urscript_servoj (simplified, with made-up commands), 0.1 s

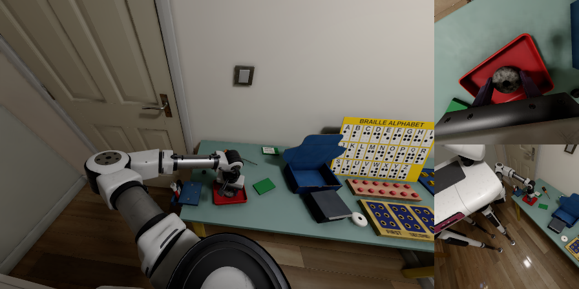R joints -66 93 108 131 -80 -74 -60, 587 15 20, -1 0 -100, 10 99 0, 55. Torso joints 640. Base. Camera 250 14 655, 70 12 -70, 17 -99 0
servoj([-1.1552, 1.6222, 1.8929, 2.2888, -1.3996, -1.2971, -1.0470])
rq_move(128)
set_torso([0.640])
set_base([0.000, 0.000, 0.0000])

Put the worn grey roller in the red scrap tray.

servoj([-1.1541, 1.6202, 1.8972, 2.2873, -1.3956, -1.2951, -1.0388])
rq_move(89)
